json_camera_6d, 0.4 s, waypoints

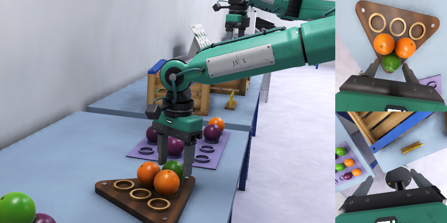R 250 -240 1475, -4 96 27, 49 -21 84, 110. L 16 120 889, -5 96 27, -70 -22 67, 68. Camera 415, 4 -96 -27
{"right": {"position": [0.250, -0.240, 1.475], "rotation": [-0.870, -0.165, 0.464, 0.491, -0.213, 0.845], "gripper": 0.110}, "left": {"position": [0.016, 0.120, 0.889], "rotation": [-0.709, 0.156, -0.688, -0.704, -0.223, 0.675], "gripper": 0.068}}

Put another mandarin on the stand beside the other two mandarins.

{"right": {"position": [0.251, -0.241, 1.475], "rotation": [-0.870, -0.166, 0.464, 0.491, -0.212, 0.845], "gripper": 0.110}, "left": {"position": [0.026, 0.056, 0.925], "rotation": [-0.710, 0.155, -0.687, -0.703, -0.223, 0.675], "gripper": 0.068}}
